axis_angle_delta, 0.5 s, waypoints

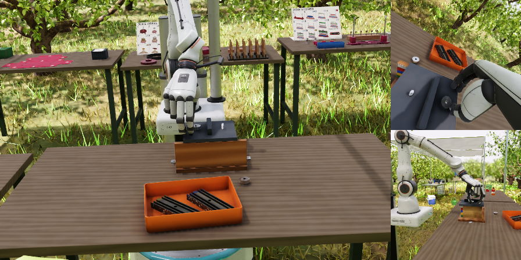R 547 52 141, 1 0 -100, 97 -23 1, 40, tips 13 39 175, 33 100 178, 9 100 178, -14 57 94, -30 56 84. Base. Camera 2033 119 667, -94 -3 -34, -2 100 -5

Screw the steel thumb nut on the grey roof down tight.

position: -2.2 1.7 0.3; rotation: 0.29 0.85 -0.45 0.3; gripper: 4.5; thumb: 1.0 -0.7 0.2; index: 0.0 -0.2 0.0; middle: 0.0 -0.2 0.0; ring: 0.0 0.0 0.0; little: 0.0 0.0 0.0
base: 0.0 0.0 0.0
